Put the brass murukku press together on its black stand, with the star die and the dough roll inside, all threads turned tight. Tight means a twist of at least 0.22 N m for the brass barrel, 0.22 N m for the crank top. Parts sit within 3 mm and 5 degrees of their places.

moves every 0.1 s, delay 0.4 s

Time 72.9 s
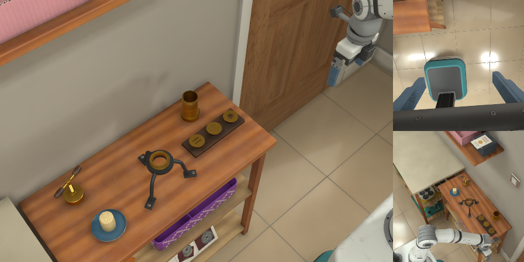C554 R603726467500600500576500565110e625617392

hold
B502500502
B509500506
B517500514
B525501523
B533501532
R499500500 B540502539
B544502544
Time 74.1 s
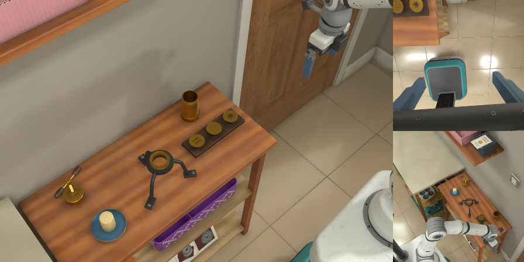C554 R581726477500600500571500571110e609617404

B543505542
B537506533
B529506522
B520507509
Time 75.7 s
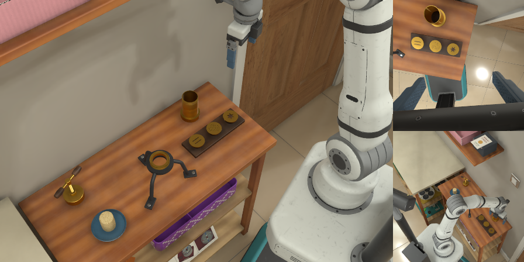C554 R534733487500600500555500583097e575618424

R497555494
R497555495
R497554495
R497550496
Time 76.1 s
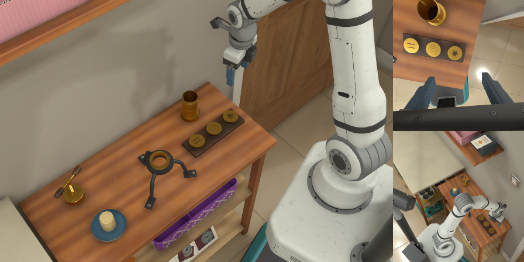C554 R532754485500600500555500583067e566625435

R498539497
R499526499
R500513500501500501500
hold
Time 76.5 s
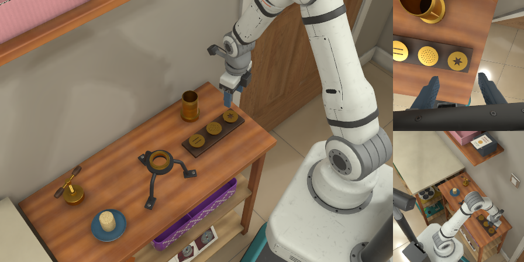C554 R530779483501600499555500583064e555636448

R501500499
hold
R500501500
R500509501
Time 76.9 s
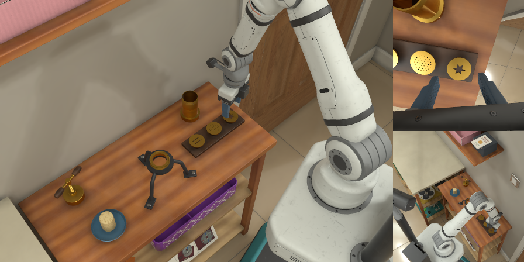C554 R530784483500600500555500583064e552641452

R500518502
R499521502
R500520501
R500515500
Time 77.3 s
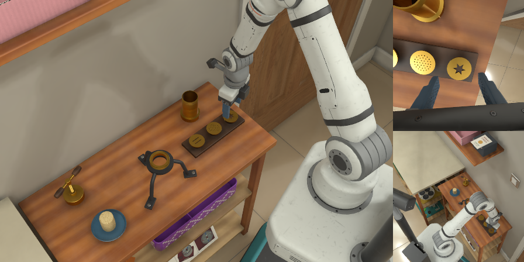C554 R530785483500600500555500583064e552642452

R500510500
hold
R500501500
R500500500500500500482
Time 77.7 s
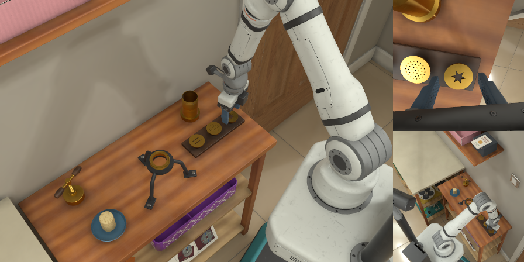C554 R530794483500600500555500583064e549648457

hold
hold
hold
hold
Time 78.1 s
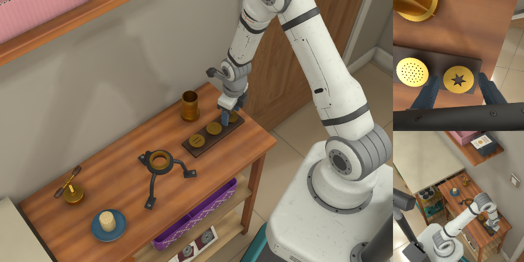C554 R530795483500600500555500583064e548649458

hold
R501499500500500500496
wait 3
R497489498
R493478494
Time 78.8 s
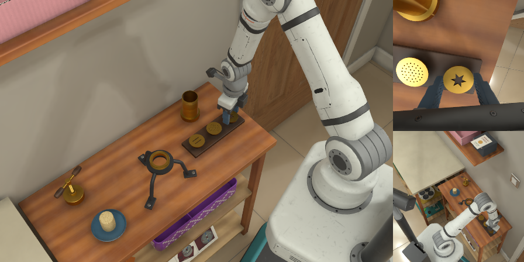C554 R530795483500600500555500583049e548649458

R484471484
R476470474
R469471469
R467473467
R466475466
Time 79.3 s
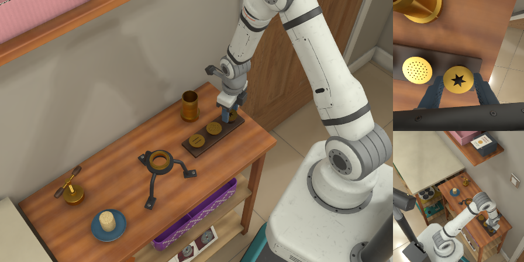C554 R528789482500600500555500583049e549643452

R466476466
R465477466
R465478465
R464478465
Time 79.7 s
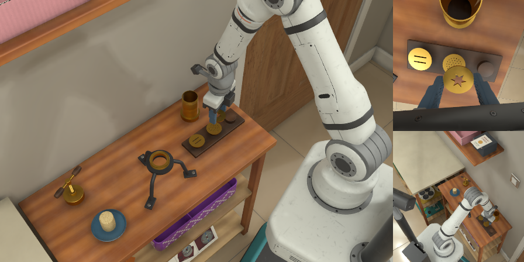C554 R515777468500600501555499583049e545635437

R464479465
R464481465
R464482465
R465484465
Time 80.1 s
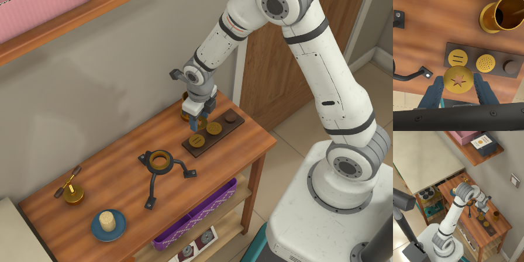C554 R500767454500600501555499583049e543631425

R468486468
R475493476
R483498484
R492501492
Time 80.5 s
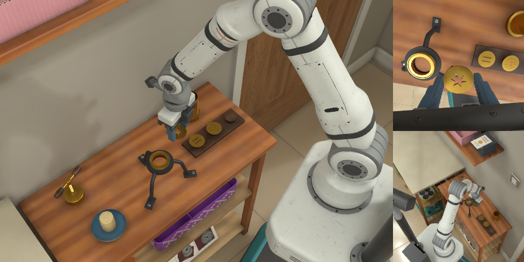C554 R483758437500600501555499583049e540630415

hold
hold
hold
R501509498
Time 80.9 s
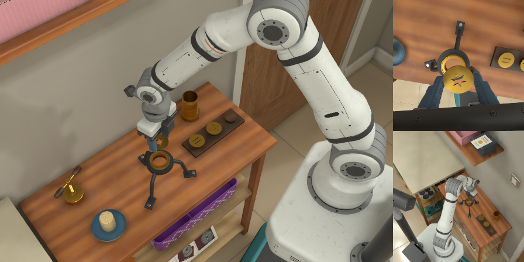C554 R475757430500600500555500584049e537631411

R502520495
R501527495
R501528497
R501524499
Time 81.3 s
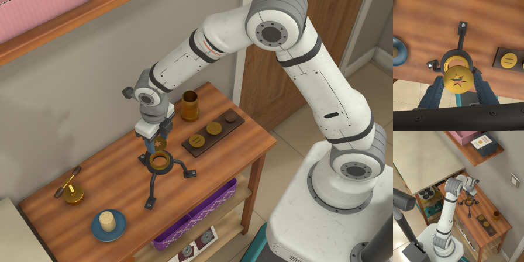C554 R475758429500600500555500583049e536632411

R500518500
R500513500
R500509500
hold
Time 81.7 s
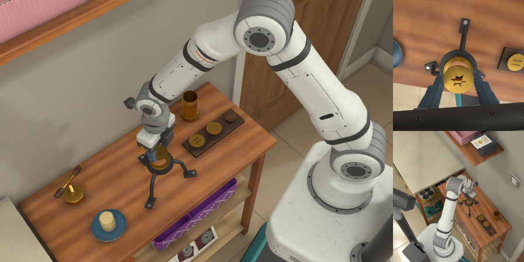C554 R476768428500600500555500583049e530637412

hold
R500501500500500500510
hold
hold
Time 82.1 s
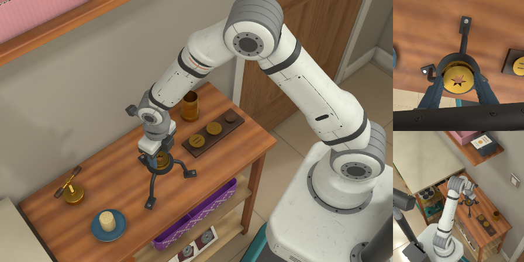C554 R475773428500600500555500583049e527639413

hold
R500501499
hold
hold
R500490499
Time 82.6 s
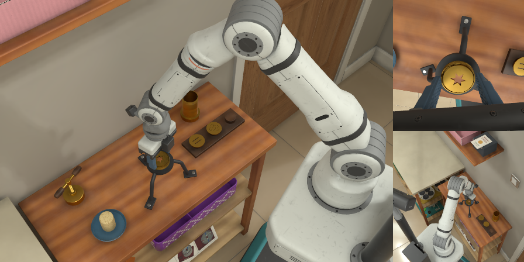C554 R476773428500600500555500583059e527639413

R499478498
R495464495500500500497
R490460489500500500496
R480468479
R471482471
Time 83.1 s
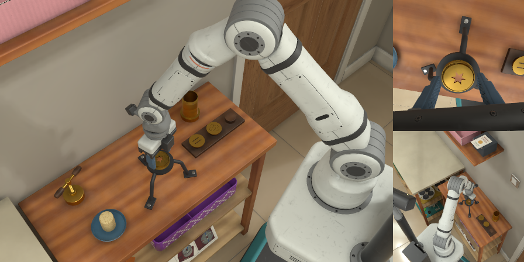C554 R475767427500600500555500583059e530637412

R467499466
R467512465500500500497
R468520466
R469524467
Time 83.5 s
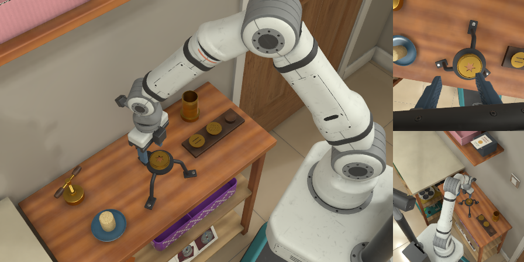C554 R468756420500600500555500583055e533633406

R470527468
R471529469
R473529472
R476528475
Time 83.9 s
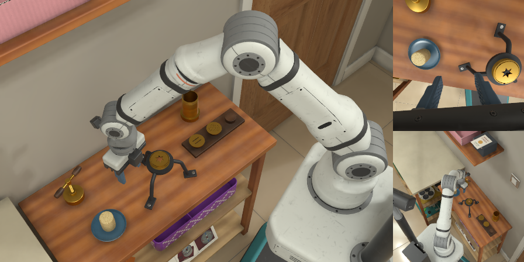C554 R454763405500600501555499583052e522642400

R482522481
R488514488
R495506495
hold
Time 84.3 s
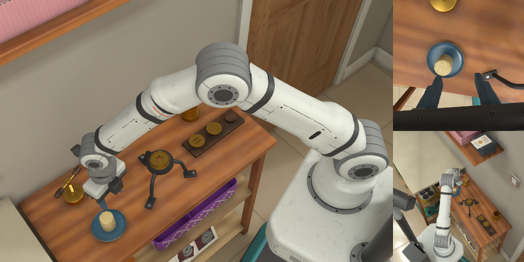C554 R441776392500600500555499583052e511655393

hold
hold
hold
R501512498
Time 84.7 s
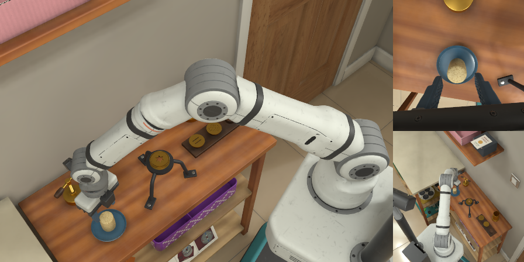C554 R439779390500600500555500583052e508659392

R501524496
R501529496
R500526499
R501520500
R501513500
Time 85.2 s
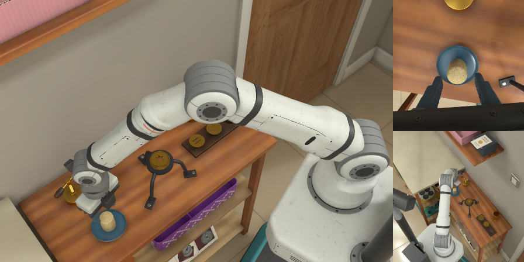C554 R439784389500600500555500583052e507662391

R501506500
hold
R500500500
R500500500500500500497
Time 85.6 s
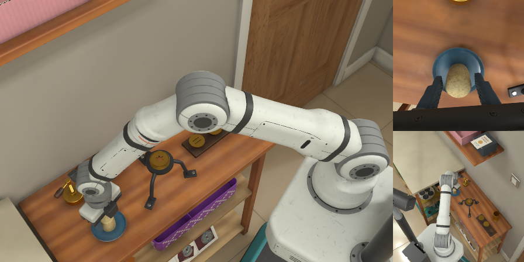C554 R439793389500600500555500583052e504667391

R500500500500500500496
hold
R500500500500500500497
hold
R500500500500500500497
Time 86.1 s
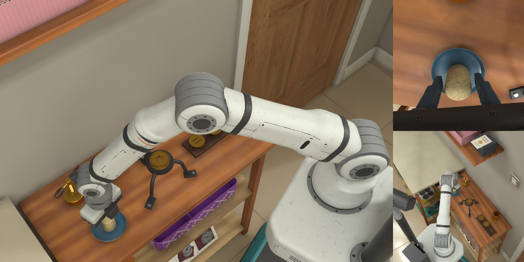C554 R439793389500600500555500583051e504668391

hold
R501499500500500500497
hold
hold
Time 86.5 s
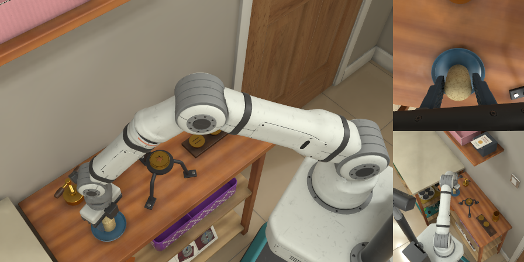C554 R439793389500600500555500583042e503668391

hold
R500500500500500500497
R500500500500500500496
R500500500500500500509
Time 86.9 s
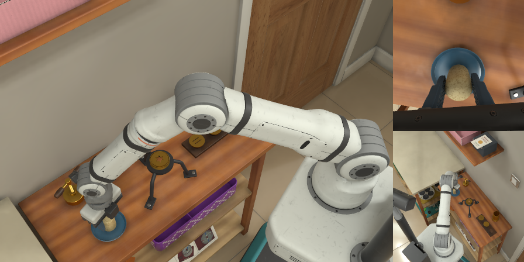C554 R439793389500600500555500583040e504667391

R500500500500500500497
R500500500500500500496
R500500500500500500509
hold
R500500499500500500497
R500499499500500500509
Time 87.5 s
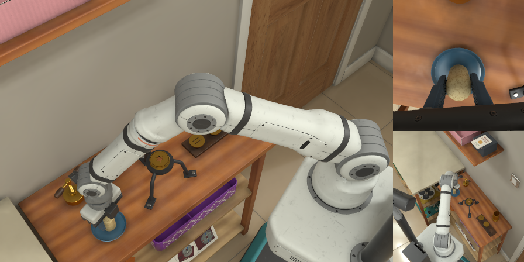C554 R439793389500600500555500583038e504668391

hold
hold
R500500500500500500509
hold
hold
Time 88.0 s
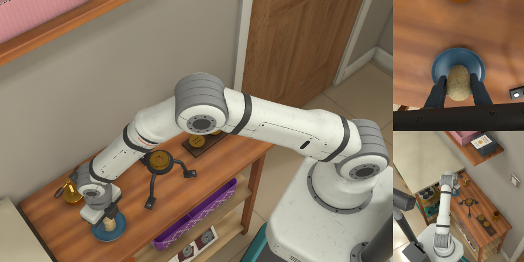C554 R439793389500600500555500583037e504668391

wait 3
R501487501
R503474503
R509462511
R517458519
R524460527
R529466532
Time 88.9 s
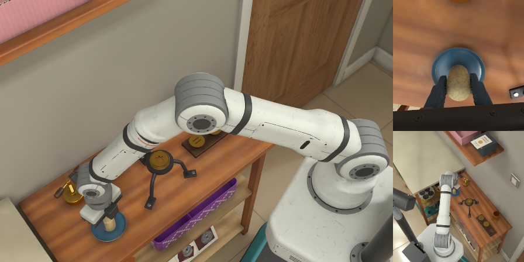C554 R440788389500600500555500583037e505664391

R532472535
R533475537
R534478538
R535481538
